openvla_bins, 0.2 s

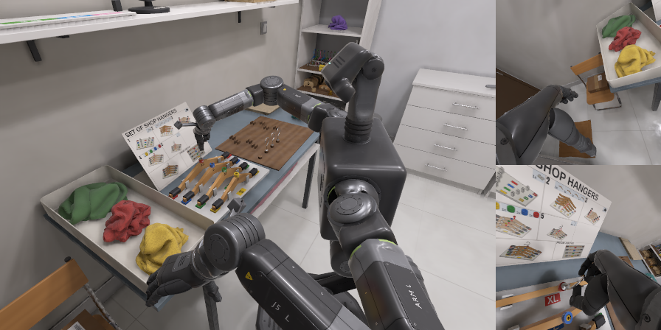R -218 -78 1228, -1 82 57, -32 -54 78, 9, tips 16 30 106, 18 65 108, 6 44 74, -10 40 66, -22 39 60. L -119 253 536, 0 82 57, 98 10 -15, 96, tips 15 12 123, 21 -106 124, 4 -106 125, -13 -107 122, -28 -104 102. Base. Camera 806, 0 -82 -57

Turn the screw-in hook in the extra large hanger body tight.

128 129 127 127 192 173 24 129 128 128 128 128 128 128 128 128 128 128 128 128 128 128 128 128 128 128 128 128 255 128 128 128 128 128 128 128 128 128 128 128 128 128 128 128 128 128 128
